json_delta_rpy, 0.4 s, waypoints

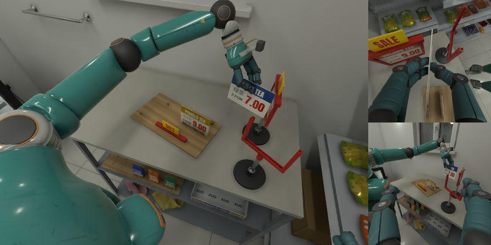R 321 -195 1170, 33 94 -7, 94 -33 8, 126, tips 0 -75 146, 12 74 147, -12 74 147. L 624 141 1114, 16 -61 -78, -97 -22 -3, 0, tips 0 7 145, 12 -6 146, -12 -6 146. Base. Camera 176 -114 1487, 38 53 -76, 82 -57 1

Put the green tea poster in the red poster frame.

{"right": {"position": {"x": 0.0, "y": -0.1, "z": 0.0}}, "left": {"position": {"x": -36.4, "y": -145.1, "z": 65.2}, "rotation": {"roll": 0.6, "pitch": -2.0, "yaw": -5.6}, "thumb": {"thumb_x": 0.0, "thumb_y": -22.9, "thumb_z": -14.0}, "index": {"index_x": 0.0, "index_y": 19.5, "index_z": -10.6}, "middle": {"middle_x": 0.0, "middle_y": 19.0, "middle_z": -10.5}}, "base": {"forward": -0.2, "left": 0.0, "turn_left": 0.0}}
